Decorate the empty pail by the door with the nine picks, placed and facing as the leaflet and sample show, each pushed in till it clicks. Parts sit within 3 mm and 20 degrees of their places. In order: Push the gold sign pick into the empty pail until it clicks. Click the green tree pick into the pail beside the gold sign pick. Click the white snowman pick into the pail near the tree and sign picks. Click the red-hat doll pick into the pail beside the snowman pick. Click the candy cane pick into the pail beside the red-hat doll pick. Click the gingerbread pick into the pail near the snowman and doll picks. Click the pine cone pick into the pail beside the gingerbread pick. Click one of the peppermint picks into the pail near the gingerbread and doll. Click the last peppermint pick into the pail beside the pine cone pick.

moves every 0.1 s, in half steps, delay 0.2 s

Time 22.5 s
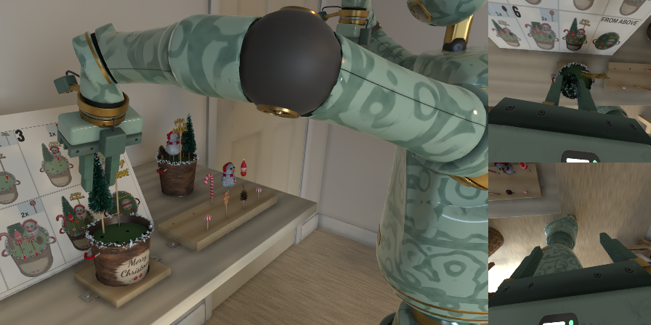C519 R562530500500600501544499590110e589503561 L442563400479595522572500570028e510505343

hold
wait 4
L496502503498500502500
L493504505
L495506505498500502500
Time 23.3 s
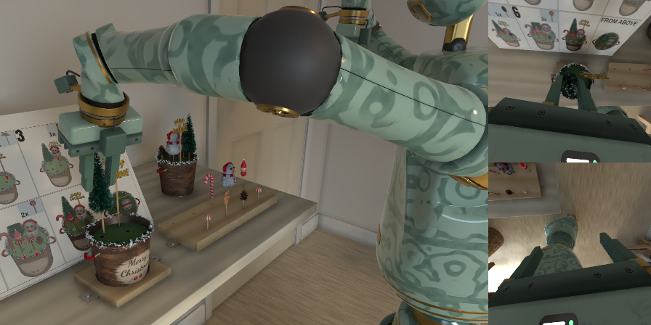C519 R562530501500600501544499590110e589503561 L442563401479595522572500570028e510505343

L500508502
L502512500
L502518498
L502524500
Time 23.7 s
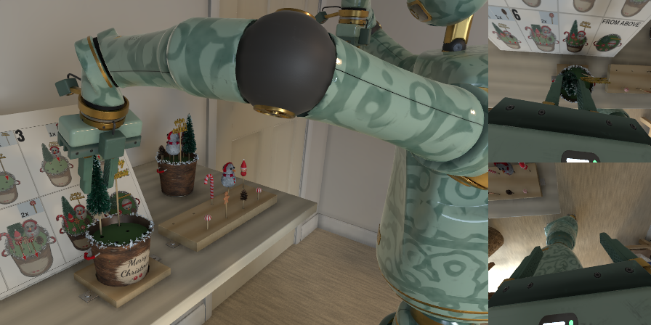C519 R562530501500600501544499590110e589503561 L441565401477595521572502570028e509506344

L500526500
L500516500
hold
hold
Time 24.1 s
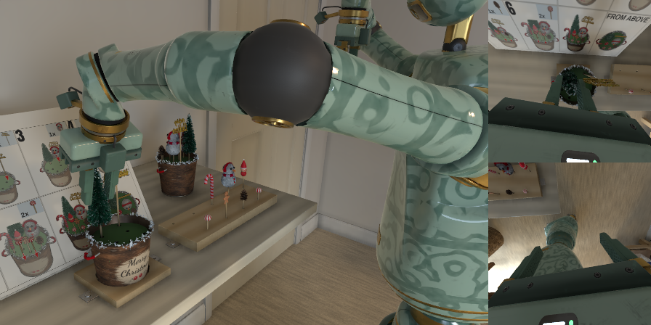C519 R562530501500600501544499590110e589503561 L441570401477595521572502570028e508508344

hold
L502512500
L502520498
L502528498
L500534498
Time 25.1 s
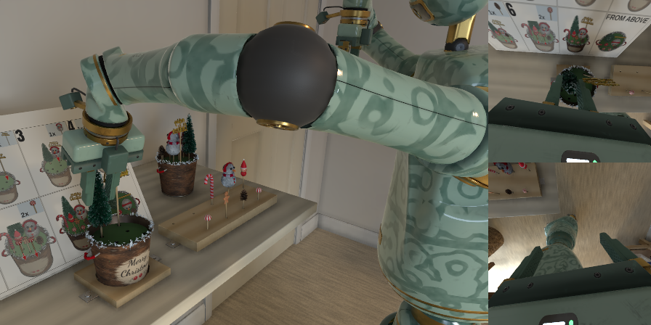C519 R563530501500600501544500590110e589503561 L441570402475594522572503570027e509509343

L500502498
hold
hold
hold
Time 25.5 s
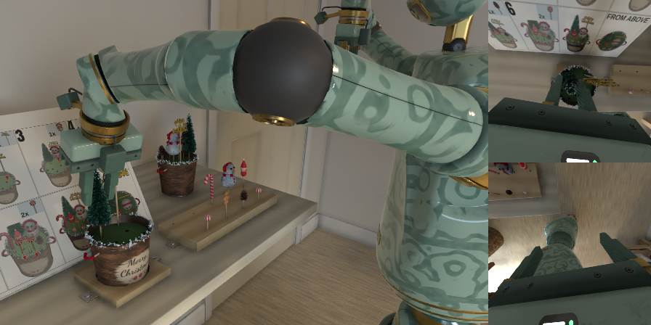C519 R562530501500600501544499590110e589503561 L440570401477595521572502570027e509508344

L502502500500500498510
hold
hold
hold
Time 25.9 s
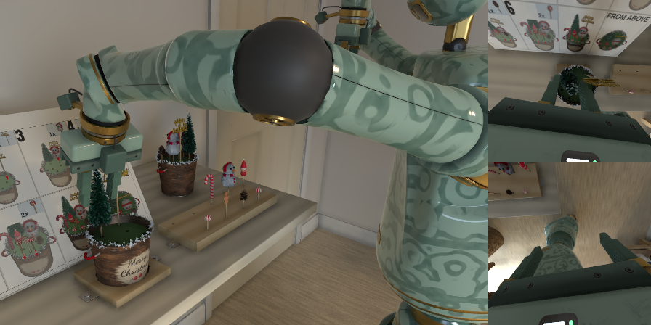C519 R562530501500600501544499590110e589502561 L441570401478595521572501569038e509508344

L502494498
L511474492
L522450487
L536434483
L546432485500496500500
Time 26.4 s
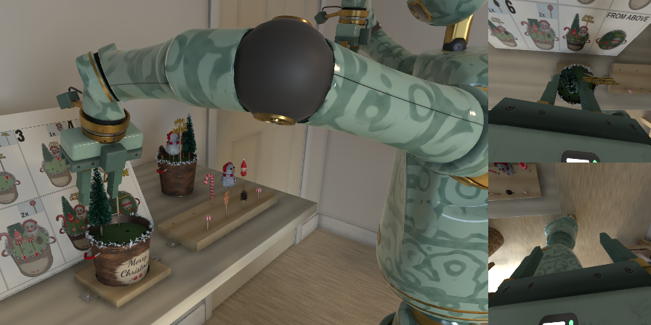C519 R562530501500600501544499590110e589502561 L442568401478595521572501570038e509507343

L561454501498488500500
L572482524498480500500e519484481
L567506555498476500500e503484508
L554522577500474500504e490472540
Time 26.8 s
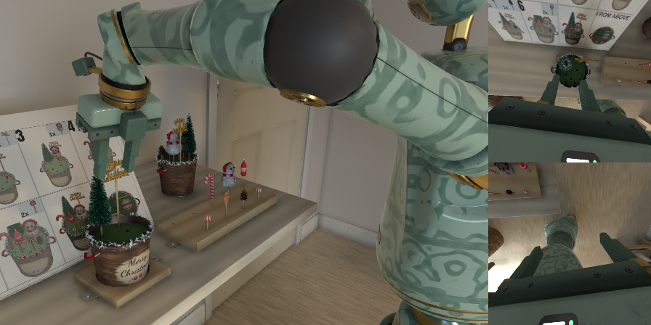C519 R562530500500600501544499590110e589502561 L449556398477595521570502571038e516501336

L546528590500474500500
L544528593500474500500
L542526591500476500500
L540526591500476500500
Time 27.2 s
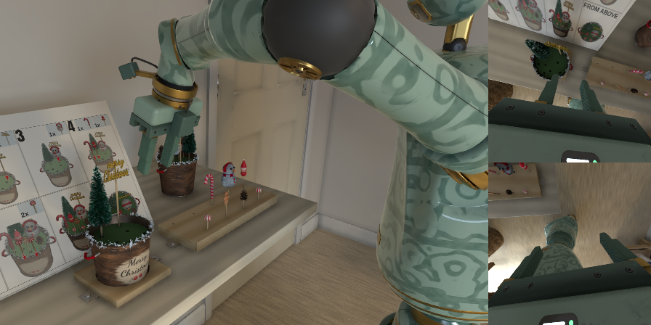C519 R562530501500600501544499590110e588503561 L463559414472595514554503584042e514495343

L540526591500474502500
L542526591500474502500
L542526591500474500500
L542526591500474500500
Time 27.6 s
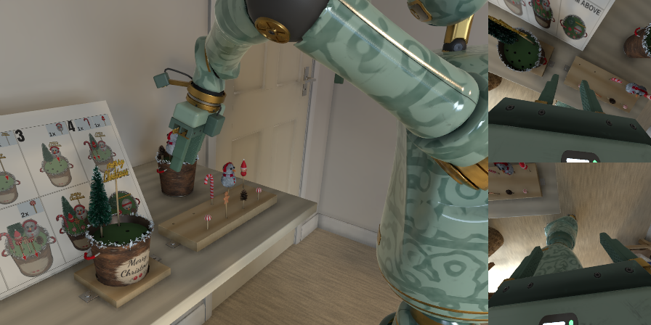C519 R562530500500600501544499590110e588502561 L471564431469595509539504592042e511489364

L540526591500474502500
L540526591500476502500
L541526589500476502500
L541526589500474502500
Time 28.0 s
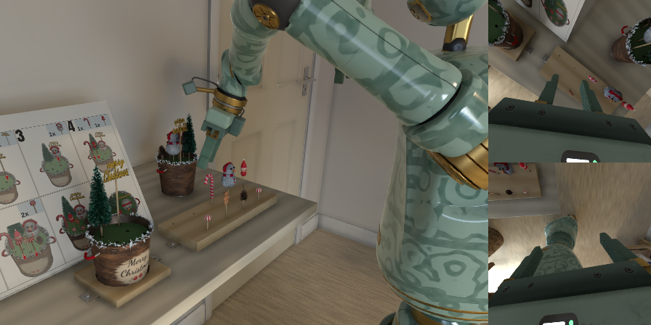C519 R562530501500600501544499590110e588502561 L481571454466594501517505598042e512488389

L539526589500474502500e517548590
L537528586500476502500e508570580
L526530567500482502500e504568558
L515530546500488502500e504556542
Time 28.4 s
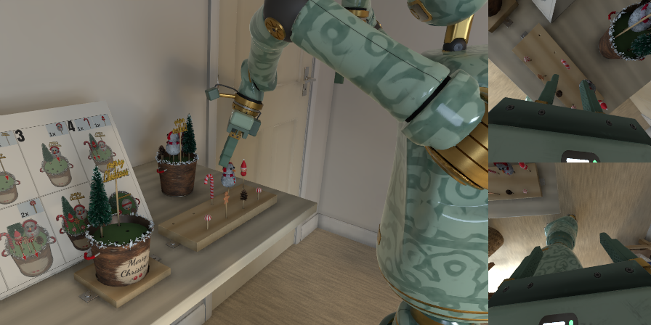C519 R562530501500600501544499590110e588502561 L490577474465594494497506600042e517494412

L505518523e501532520
L503506506502498500500
L500500498
hold
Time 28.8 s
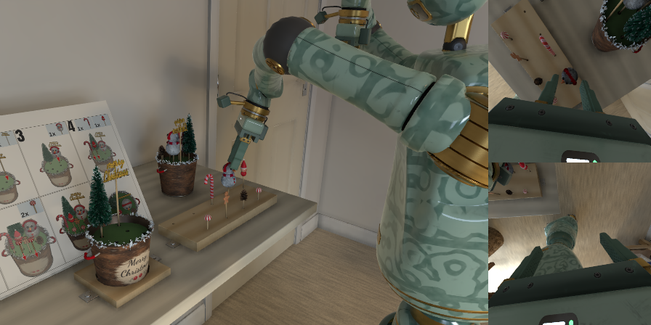C519 R562530501500600501544499590110e588502561 L494583485465593490487506599042e519506422

hold
hold
L498500498
hold
hold
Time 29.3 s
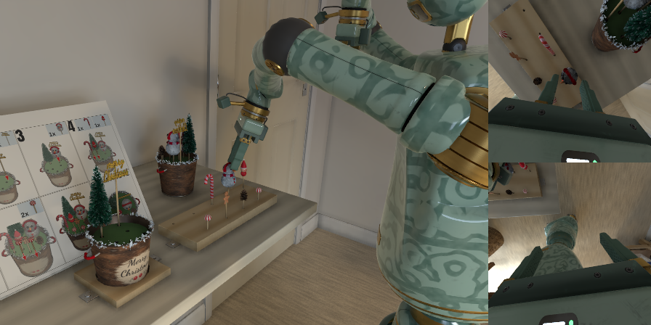C519 R562530501500600501544499590110e589503561 L494583485465593491487505599042e518506422

hold
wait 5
L498506498502506502500
L495514497504512501500e481514481
L493520495504510501500e477524479
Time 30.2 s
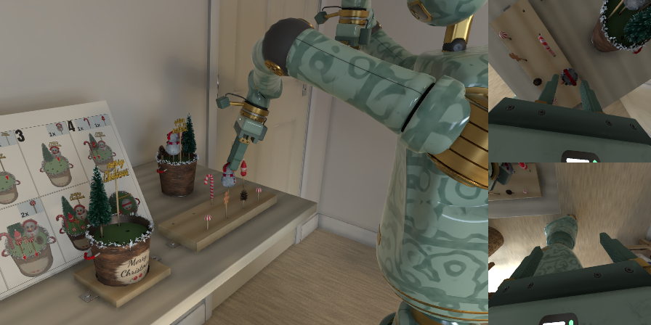C519 R562530501500600501544499590110e589503561 L493583484465593491488505599042e518506422

L491522495502506502500e484522484
L494516499
hold
hold
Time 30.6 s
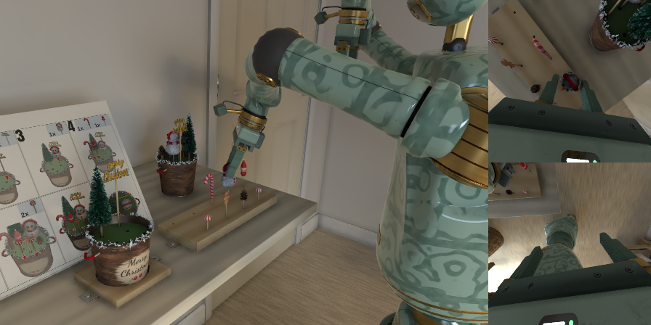C519 R562530500500600501544499590110e589503561 L492587484464593495494502600042e514510418

hold
L502500498502500500460
L502500500502500500460
L500498500500500500460
